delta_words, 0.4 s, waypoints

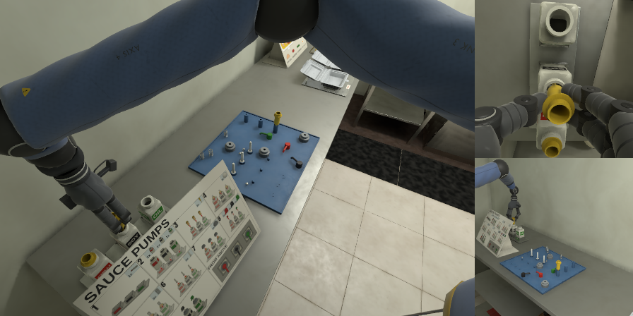R -329 557 285, 5 100 -3, 86 -6 -51, 13, tips 0 -18 176, 15 18 178, -15 18 178. Base. Camera 729, 0 74 67, 100 -1 0

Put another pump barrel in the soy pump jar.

R down 9 tipleft 1 close 13t500508497i500492497m500494498 B500500500
